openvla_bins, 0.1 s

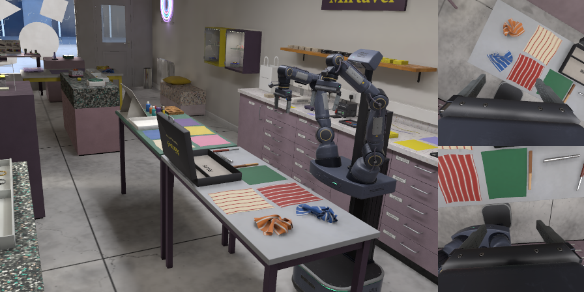R 376 -222 2516, -4 95 30, -45 -28 85, 110. L 503 -193 2037, -24 97 6, -75 -23 62, 110. Base. Camera 1774, 4 -95 -30

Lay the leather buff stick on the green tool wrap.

128 128 128 128 128 128 255 128 128 128 128 128 128 255 133 104 128
